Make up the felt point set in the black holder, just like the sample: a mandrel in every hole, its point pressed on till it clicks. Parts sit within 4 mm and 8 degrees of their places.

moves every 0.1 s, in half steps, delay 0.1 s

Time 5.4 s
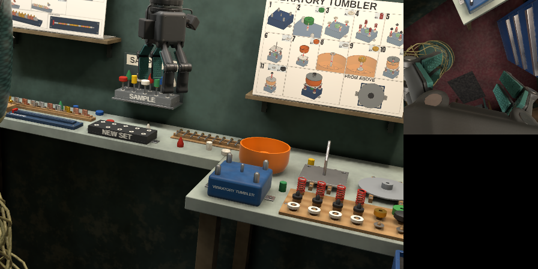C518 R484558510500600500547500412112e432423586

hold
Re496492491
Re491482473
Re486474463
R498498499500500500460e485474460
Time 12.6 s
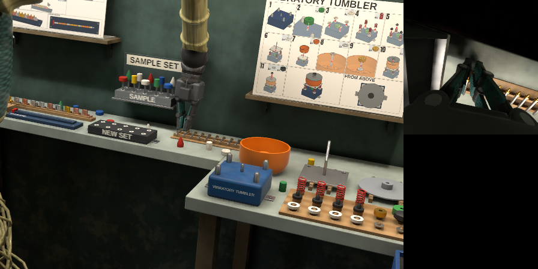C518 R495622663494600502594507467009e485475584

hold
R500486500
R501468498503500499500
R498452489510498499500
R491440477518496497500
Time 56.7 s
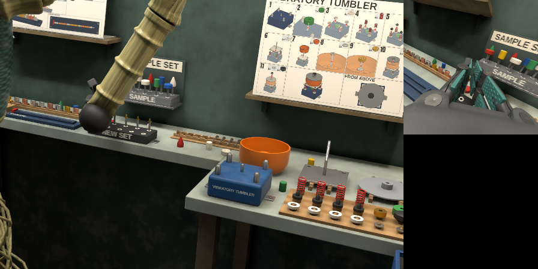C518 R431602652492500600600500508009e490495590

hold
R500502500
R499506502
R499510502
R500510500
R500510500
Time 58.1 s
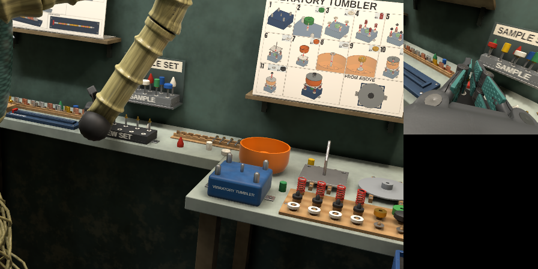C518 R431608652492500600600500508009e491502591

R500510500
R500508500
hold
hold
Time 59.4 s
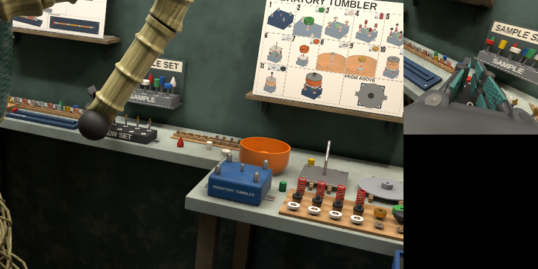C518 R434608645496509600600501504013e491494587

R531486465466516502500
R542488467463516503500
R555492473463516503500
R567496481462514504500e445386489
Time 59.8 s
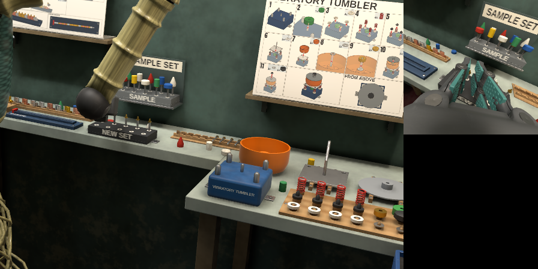C518 R442605638507533594600502492013e485473582

R580498489462512504500e437386491
R594500498462510504500e435398490
R602504503462510504500
R607506506459508505500
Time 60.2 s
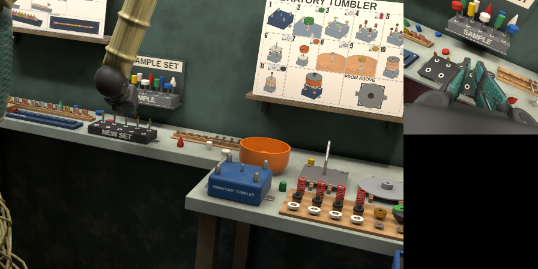C518 R460605636513558581599501483013e473452580

R610506506459508505500
R610504506459508505500
R610506506459510505500
R609506507461510506500
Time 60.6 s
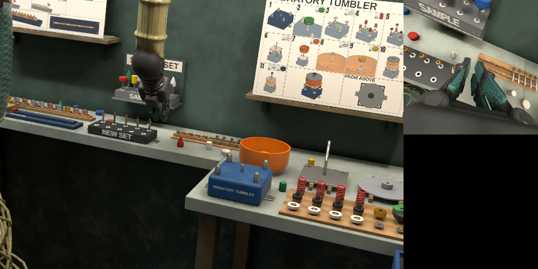C518 R483606638515579560597499477013e467444577

R603510513461508506500
R596512521461506509500
R586516529462506511500
R579518536462506511500
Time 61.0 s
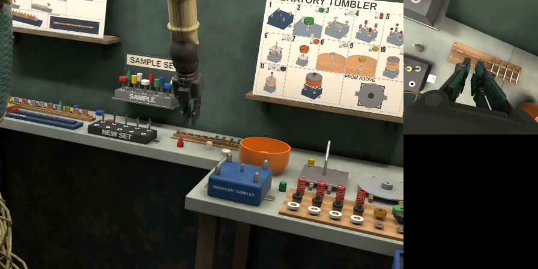C518 R505609641512593534596497472013e476451570

R570522539464506512500
R561522546465506514500
R550522541471504512500
R534520529480502509500
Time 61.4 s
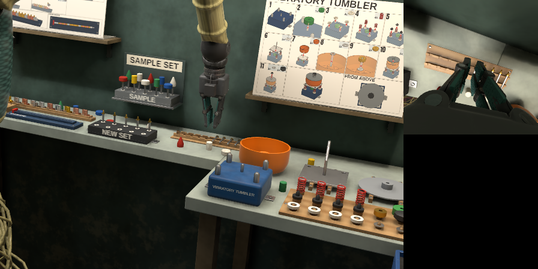C518 R520613650503600508595499469013e484466576

R518520516488502504500
R508518505
R503514502
R502508501500500500500
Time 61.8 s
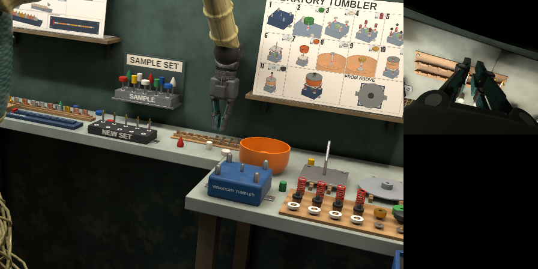C518 R524617653500600500595500467013e485472581

R500502500
hold
hold
hold
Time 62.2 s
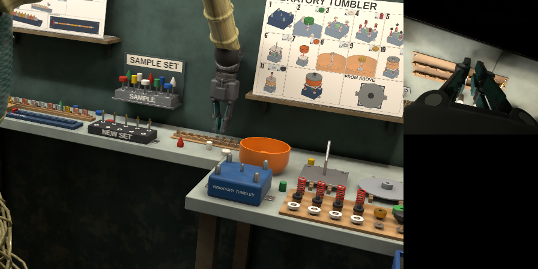C518 R524618653500600500595500467013e485473581

hold
R497510501
R496518500
R497520501
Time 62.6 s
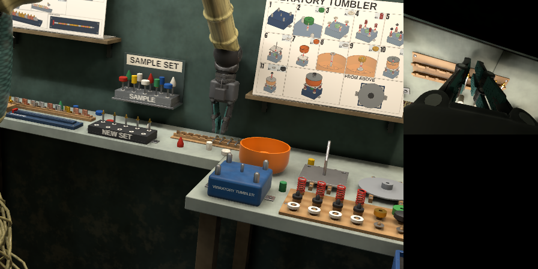C518 R524620653500600500595500467013e486474582

R499516502
R499510502
hold
hold
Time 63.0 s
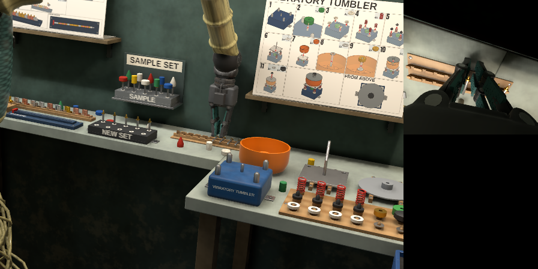C518 R524622653500600500595500467013e486475583

R498500499500500500487
hold
hold
hold
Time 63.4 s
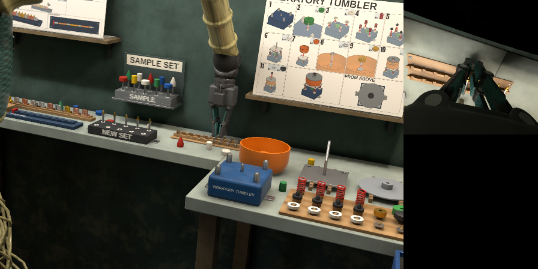C518 R524622653500600500595500467009e486475582

hold
hold
R500484500
R496470500503500499500
R479462496510498499500
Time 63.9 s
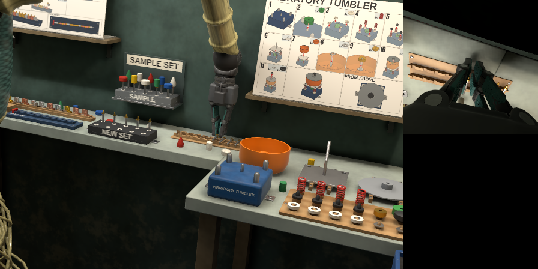C518 R523619653500600501595500467009e485473581

R459462490518496497500
R437464484527494496500
R421464479534494495500
R414464479537492497500
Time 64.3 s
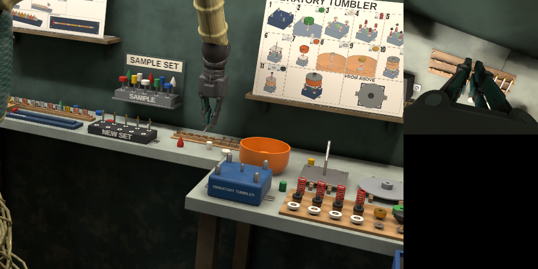C518 R511612650503598519596503471009e482460571

R414464479539492499500
R414466479540492497500
R414466479538492496500
R415466481538492496500
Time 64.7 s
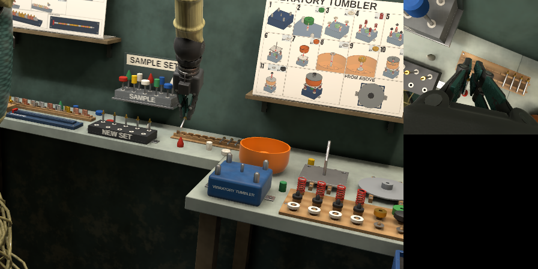C518 R492604645504588547597507479009e478449560

R415470484538490496500e493480467
R415476484538490496500e502494475
R418482488538492496500e514510478
R422488493538492496500e527528484
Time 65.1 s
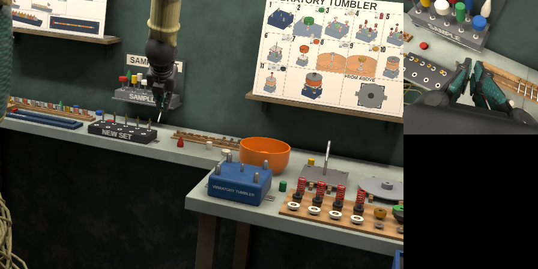C518 R474598642503572569599508487009e477446555

R421494495540492497500e539548487
R422498500540490497500e550566492
R424504504539490494500e557584496
R423506506539492494500e562600499
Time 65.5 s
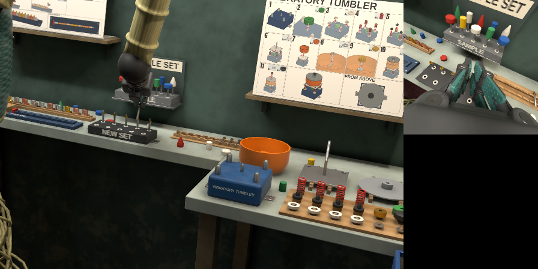C518 R457597641500549587600507496009e486458554

R423508506540492497500e562614504
R424508504540492497500
R424508504539492494500
R429508504539492494500
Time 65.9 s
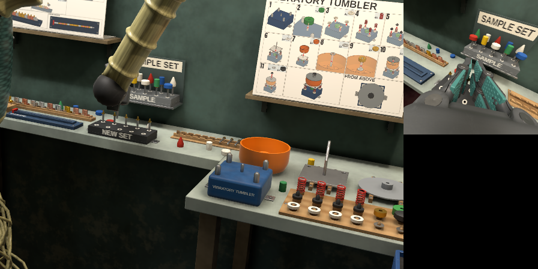C518 R441598642496523597600504503009e497482557

R431510504536492495500
R445512505528492497500
R460514503520494498500
R479518503513498499500
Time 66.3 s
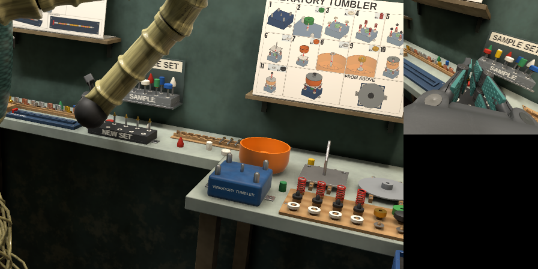C518 R429600643492502600600501508009e503503561

R490518501
R497512501
hold
hold
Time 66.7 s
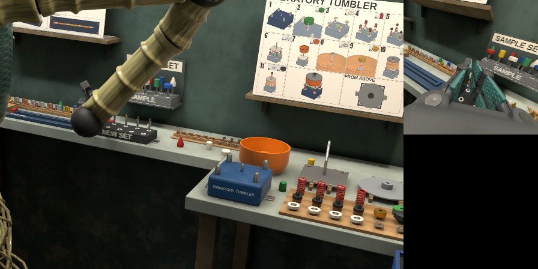C518 R428603643492500600600500508009e503508562

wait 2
R500502500
R498506499
R498510499
R498512499
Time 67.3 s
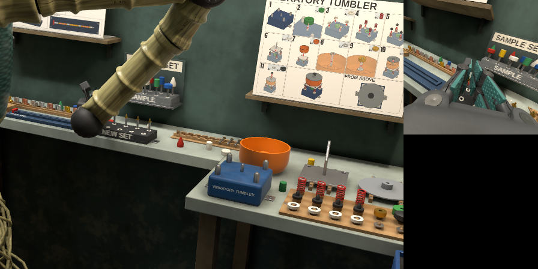C518 R428603643492500600600500508009e503509562

R499510502
R499510502
R500510500
R500510500
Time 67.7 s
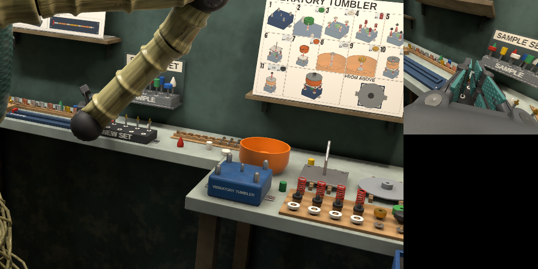C518 R428606643492500600600500508009e504512563

R500510500
R500512500
R499512502
R499510502
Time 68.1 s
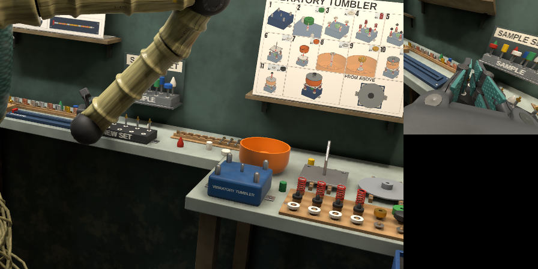C518 R428608643492500600600500508009e504514564

R500510500
R500510500
R498508499
hold
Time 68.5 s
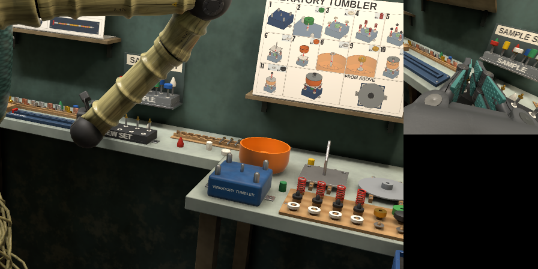C518 R428610643492500600600500508009e504516564

hold
R499500502
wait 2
R500500500500498500510
R500500500500498500504
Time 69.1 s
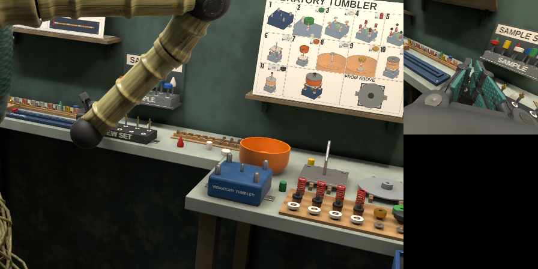C518 R428611643492500600600500508009e504516564

R499498497
R501492487
R508484477496502500500
R522480483487504501500
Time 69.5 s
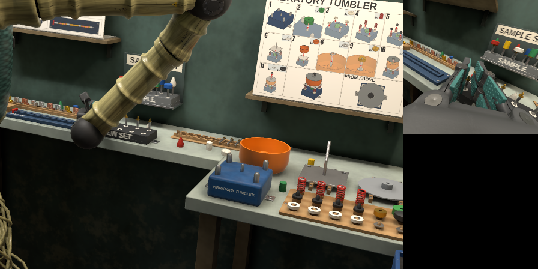C518 R428610641491501600600500509013e504513562

R537480497477504502500
R549478505469506504500
R557476508464508505500
R560476510462508504500
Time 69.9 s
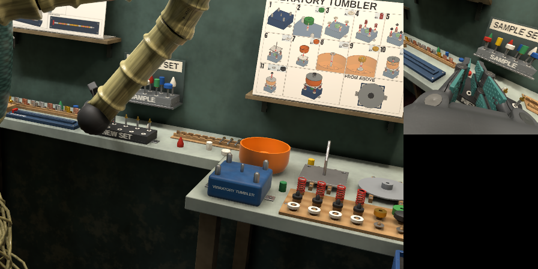C518 R437605640495518598600504505013e500490559

R563478509462508504500
R567484510461508506500
R570490509461508506500
R576494510462508504500
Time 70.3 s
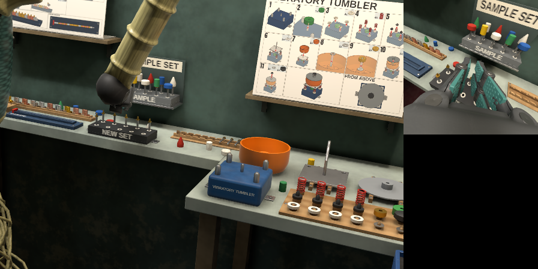C518 R451601642499545589600508497013e488463558

R581500511462508504500
R588508511462508504500
R591512510462508504500
R592516511460508503500
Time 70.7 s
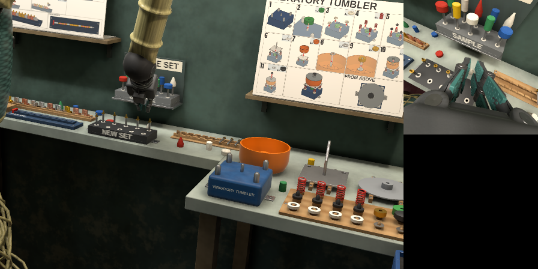C518 R469602644502568574599509489013e480451559

R594520512459508505500
R596520513461510506500
R598522510462510504500
R598522510462508504500
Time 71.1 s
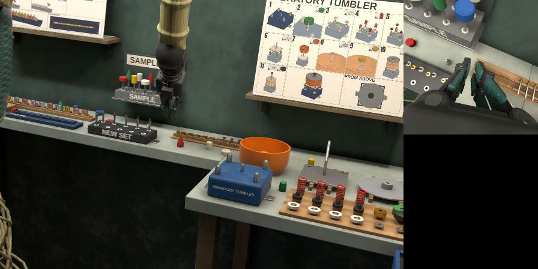C518 R490606647503586551598508480013e481452560

R594520512462506504500
R597520512460508503500
R595522511462508504500
R591522513463508503500
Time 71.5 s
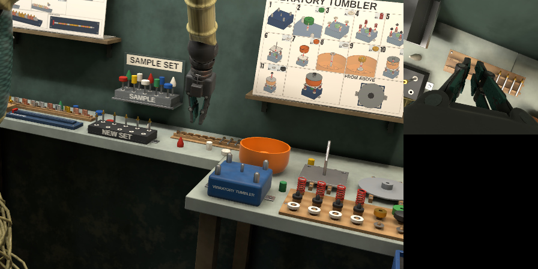C518 R511611649502597524596505473013e485462566

R583520510467506503500
R563518509475504503500
R542518505483504501500
R521518501489502498500
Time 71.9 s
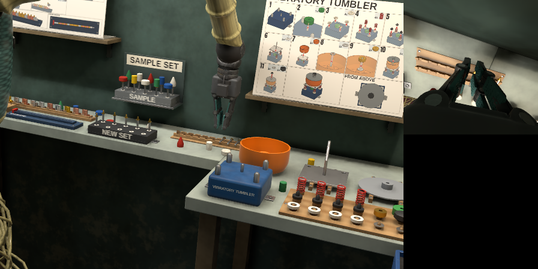C518 R527615651499600503595502468013e487472576

R507518500
hold
hold
R500500500
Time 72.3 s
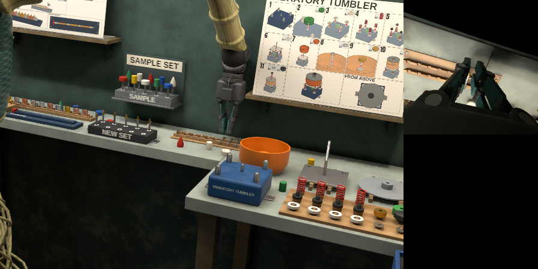C518 R529618651500600500595500467013e487474579

hold
hold
hold
R500508500
R500518500
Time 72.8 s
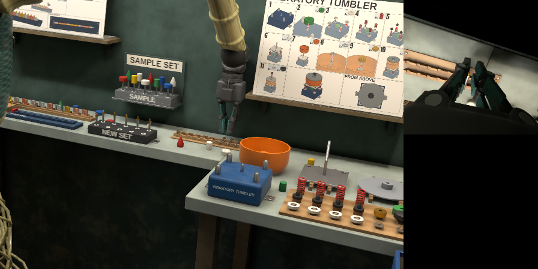C518 R529618651500600500595500467013e487474579

R499522502
R499520502
hold
R498502499
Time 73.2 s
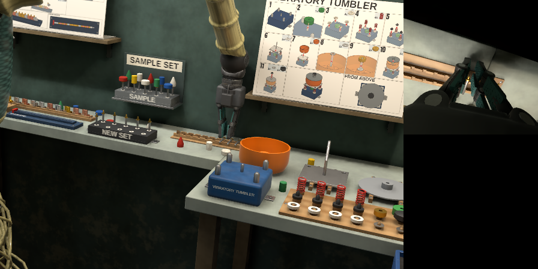C518 R529622652500600500595500467013e488477580

R498498499500500500487
hold
hold
R500500500
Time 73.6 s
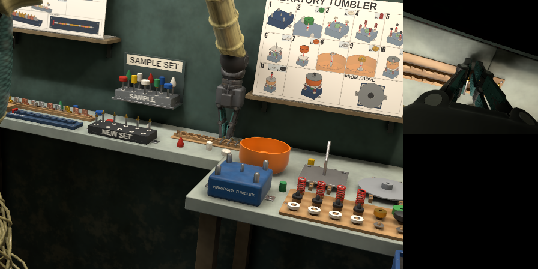C518 R529622651500600500595500467009e488477580

hold
hold
R500484500
R497470501503500499500
R479462496510498499500
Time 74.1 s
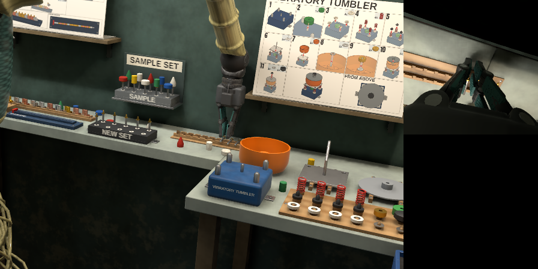C518 R529619651500600501595500467009e487475579

R457464489518496497500
R438464482528494497500
R426464479535492496500
R420464477538492496500
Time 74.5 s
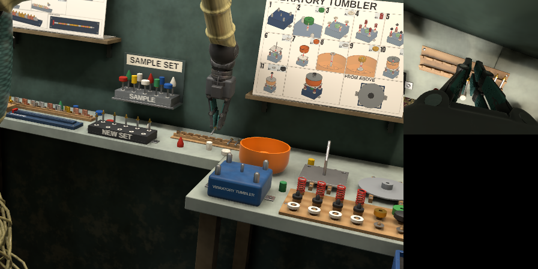C518 R517612648503598520596503472009e485462567

R417464478538492496500
R417464478537492497500
R417466478537492497500
R417468478540492497500
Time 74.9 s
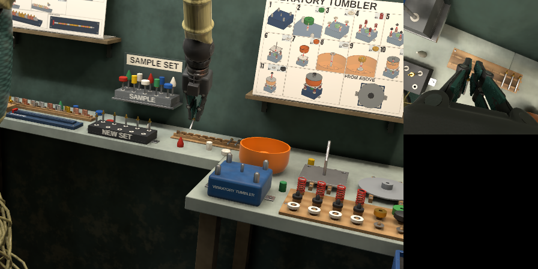C518 R499604643504589546597507479009e482452553

R417470481540492497500
R420474485538492496500e508500450
R420482487538490496500e516514460
R421488490538490496500e526532462
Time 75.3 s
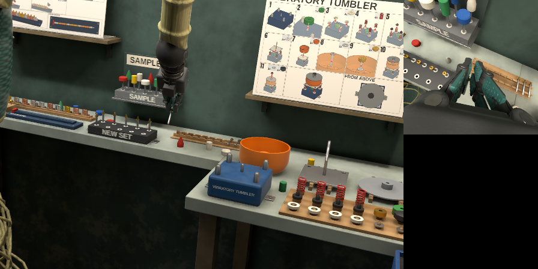C518 R482598639503572569599508487009e483451543

R423494494538490496500
R426498498541492495500
R428502502541492495500
R427506503540492497500
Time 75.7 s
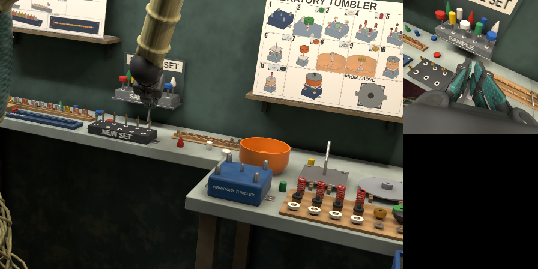C518 R466597639500549587600507495009e491463538

R426508505538492496500
R427508503539492494500
R427508503539490494500
R430508503539492494500
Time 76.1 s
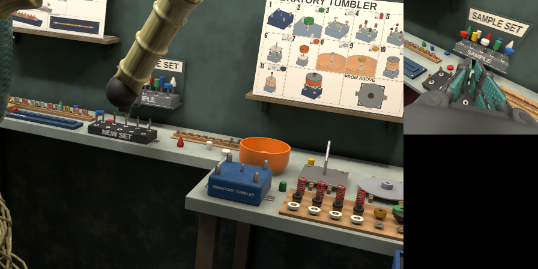C518 R450598639496523597600504503009e502485537

R435510501535492496500
R448512503530494498500
R463514503521496497500
R478518500511496498500
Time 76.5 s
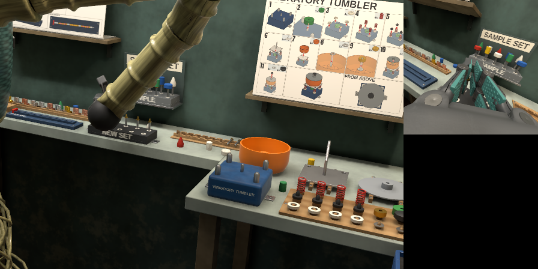C518 R439600639492502600600501508009e507506539

R490520501
hold
R499506502500500500500
hold
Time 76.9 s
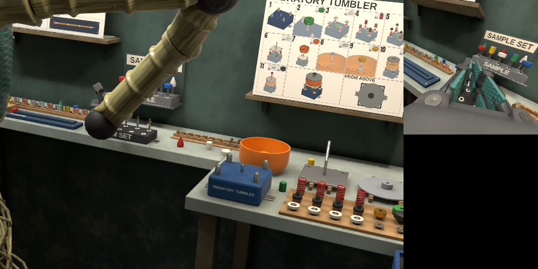C518 R437603640491500600600500509009e507510541

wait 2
R498502499
R498506499
R498508499
R498510499
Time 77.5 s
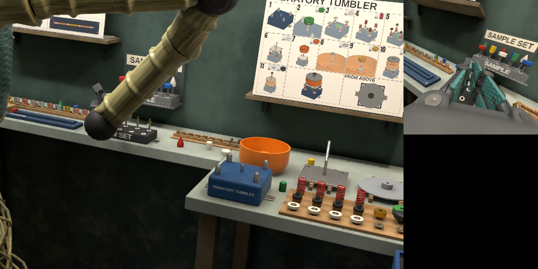C518 R437604639491500600600500509009e507511541

R498510499
R498510499
R500510500
R500510500
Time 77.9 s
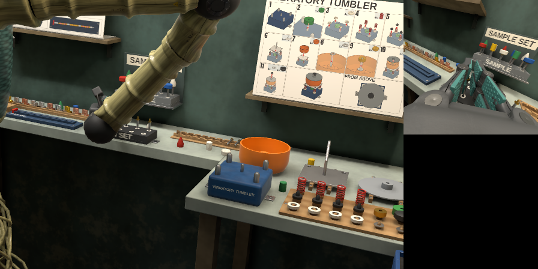C518 R437606639491500600600500509009e507513541

R500510500
R500512500
R499512502
R499510502
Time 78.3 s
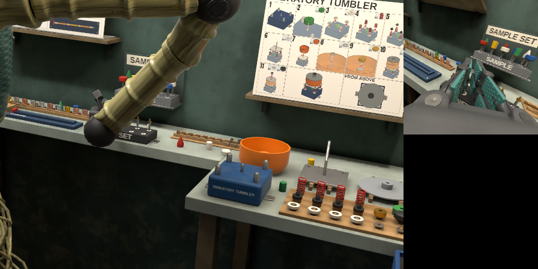C518 R437608639491500600600500509009e508516542

R500510500
R498510499
R498508499
hold
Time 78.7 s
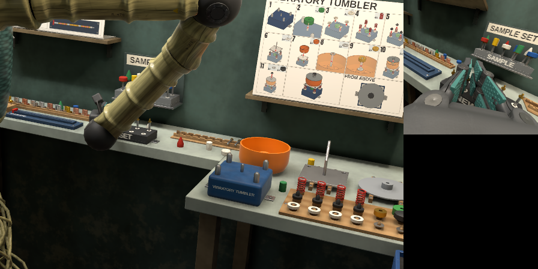C518 R437610639491500600600500509009e508517543

hold
hold
R499500502500500500510
R499500502500500500504
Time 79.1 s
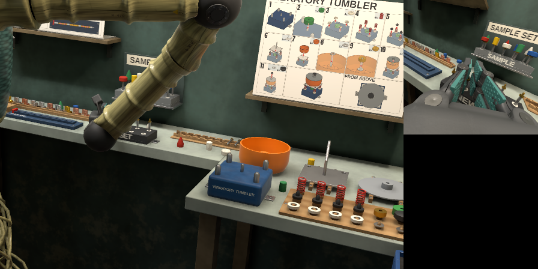C518 R437611639491500600600500509012e508518543

R502496494
R504488479
R518486476493502500500
R538490484480506502500
